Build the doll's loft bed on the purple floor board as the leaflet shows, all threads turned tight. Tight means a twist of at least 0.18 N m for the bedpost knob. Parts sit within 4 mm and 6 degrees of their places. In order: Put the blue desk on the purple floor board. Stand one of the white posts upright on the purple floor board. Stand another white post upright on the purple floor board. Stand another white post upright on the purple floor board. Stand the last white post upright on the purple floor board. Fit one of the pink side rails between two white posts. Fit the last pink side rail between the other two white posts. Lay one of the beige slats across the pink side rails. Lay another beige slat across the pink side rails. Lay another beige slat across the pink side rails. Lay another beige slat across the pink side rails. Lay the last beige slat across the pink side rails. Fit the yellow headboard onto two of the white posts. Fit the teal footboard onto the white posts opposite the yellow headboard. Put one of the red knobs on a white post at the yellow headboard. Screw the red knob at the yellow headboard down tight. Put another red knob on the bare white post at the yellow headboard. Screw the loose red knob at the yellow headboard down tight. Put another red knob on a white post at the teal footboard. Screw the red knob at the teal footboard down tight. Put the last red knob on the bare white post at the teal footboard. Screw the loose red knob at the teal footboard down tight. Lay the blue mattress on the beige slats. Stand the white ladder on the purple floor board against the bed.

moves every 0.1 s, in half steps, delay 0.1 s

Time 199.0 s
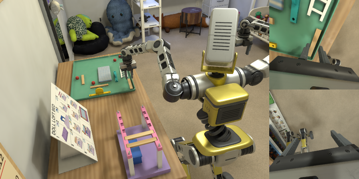C536 R656671564500600500598500522110e706628513 L473710580500600500597500525031e527633537

L498516509e498518507
L499508504500502500500e499508502
L501504502
hold
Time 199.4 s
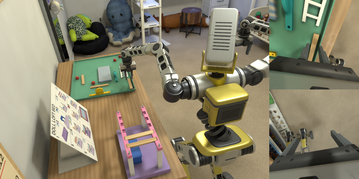C536 R656671564500600500598500522110e706628513 L473714583500600500599500517031e526638538

hold
hold
hold
L509510474498500515469
L516518454497500526500
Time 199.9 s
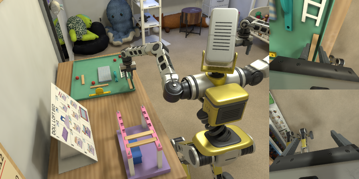C536 R656671564500600500598500522110e706628513 L473714583500600500599500517031e525638538

L513516465497500520500
L502516487
L499516498
L500512500
